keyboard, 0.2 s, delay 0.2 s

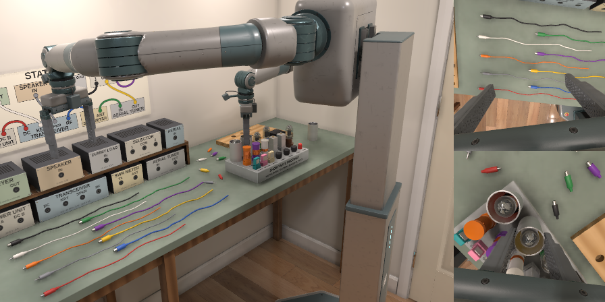R 63 629 1688, 0 100 0, 1 0 100, 50. L -467 435 1156, 0 100 0, 51 0 86, 128. Base. Camera 1577, -1 37 93, 100 3 0

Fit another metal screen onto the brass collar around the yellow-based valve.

R> f6 s1 x10
